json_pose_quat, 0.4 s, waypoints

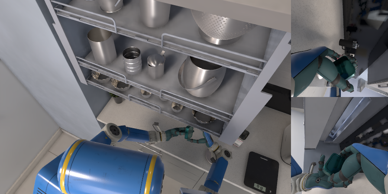R 557 -187 164, 5 99 -16, 73 7 68, 75, tips 16 3 125, 21 93 126, 4 93 125. L 561 -172 159, -2 -86 50, -65 39 65, 96, tips 16 11 123, 22 -104 124, 4 -105 125. Base. Camera 15 -115 1264, 54 19 -82, 27 -96 -4
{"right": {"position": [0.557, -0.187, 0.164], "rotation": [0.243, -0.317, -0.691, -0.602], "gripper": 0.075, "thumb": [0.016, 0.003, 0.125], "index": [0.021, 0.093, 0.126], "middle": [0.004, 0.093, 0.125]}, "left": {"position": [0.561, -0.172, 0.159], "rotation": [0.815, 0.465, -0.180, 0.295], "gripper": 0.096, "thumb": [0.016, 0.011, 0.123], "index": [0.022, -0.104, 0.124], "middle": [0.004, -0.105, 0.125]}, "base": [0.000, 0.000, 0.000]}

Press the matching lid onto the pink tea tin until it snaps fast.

{"right": {"position": [0.556, -0.191, 0.165], "rotation": [0.240, -0.325, -0.691, -0.599], "gripper": 0.060, "thumb": [0.019, 0.046, 0.118], "index": [0.020, 0.064, 0.124], "middle": [0.004, 0.078, 0.124]}, "left": {"position": [0.563, -0.167, 0.158], "thumb": [0.016, 0.013, 0.123], "index": [0.021, -0.106, 0.124], "middle": [0.004, -0.107, 0.125]}}
